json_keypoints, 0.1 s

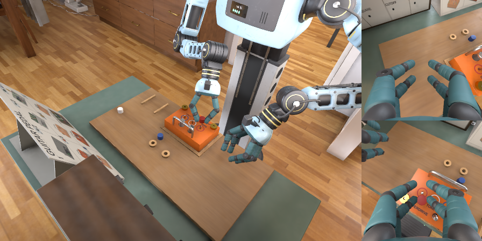R 391 56 116, 50 29 -81, 50 -86 0, 17, tips 18 -16 131, 19 16 131, -19 17 131, -19 -16 131. L 449 217 120, 58 -27 -77, -42 -91 0, 24, tips 19 20 131, 19 -21 131, -19 -20 131, -19 20 131. Base. Camera 875 367 665, -54 -46 -71, -68 73 5
{"right": {"points": [330.9, 20.8, 213.6, 381.8, 71.9, 115.9, 400.2, 40.3, 115.8], "thumb": [18.4, -16.5, 131.3], "index": [18.6, 16.3, 131.4], "middle": [-18.6, 16.9, 131.0], "ring": [-18.6, -16.3, 131.0]}, "left": {"points": [379.0, 249.0, 212.4, 439.4, 196.6, 120.3, 458.1, 236.7, 120.3], "thumb": [18.7, 19.9, 131.0], "index": [18.6, -20.6, 130.9], "middle": [-18.6, -20.1, 131.2], "ring": [-18.6, 20.2, 131.3]}, "base": [0.0, 0.0, 0.000]}

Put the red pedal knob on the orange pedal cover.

{"right": {"points": [331.0, 21.3, 213.4, 381.7, 72.4, 115.6, 400.2, 40.8, 115.6], "index": [18.6, 16.9, 131.2], "middle": [-18.6, 8.9, 129.0], "ring": [-18.6, -8.9, 128.8]}, "left": {"points": [378.9, 248.9, 212.5, 439.4, 196.6, 120.3, 458.0, 236.8, 120.4], "ring": [-18.6, 19.8, 131.4]}, "base": [-0.1, 0.2, 0.000]}
